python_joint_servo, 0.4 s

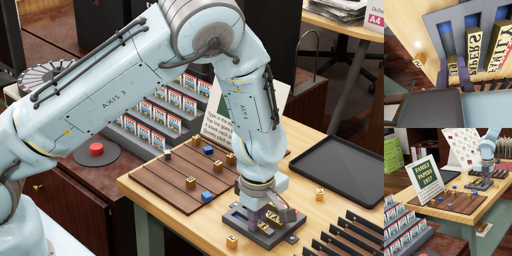R joints 40 49 22 114 -50 29 -82, 486 -189 24, 1 0 -100, 100 -1 1, 16. Torso joints 504. Base. Camera -194 -706 769, 60 61 -53, 71 -70 -1
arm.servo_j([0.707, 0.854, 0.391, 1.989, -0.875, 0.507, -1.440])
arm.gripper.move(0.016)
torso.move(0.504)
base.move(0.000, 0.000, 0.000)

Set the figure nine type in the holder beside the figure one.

arm.servo_j([0.706, 0.855, 0.389, 1.990, -0.876, 0.505, -1.438])
arm.gripper.move(0.031)
